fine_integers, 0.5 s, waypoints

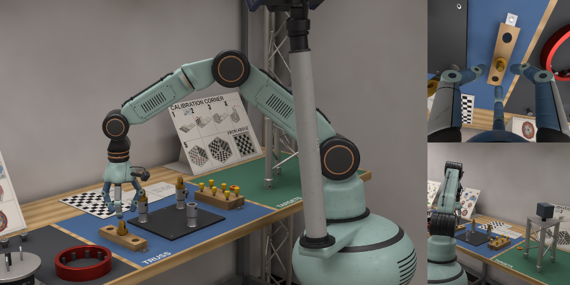R 441 374 96, 0 -1 -100, 34 94 -1, 48, tips 0 -32 146, 28 16 146, -27 16 147. Base. Camera -768 1410 698, 62 -74 -25, -77 -64 -1
44106,37363,9609,5416,30924,-174,4765,0,-3178,14633,2755,1613,14638,-2749,1593,14661,0,0,0

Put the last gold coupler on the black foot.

43946,37610,5308,5330,30981,-108,4861,0,-3161,14630,2721,1610,14648,-2801,1646,14624,-5,5,0
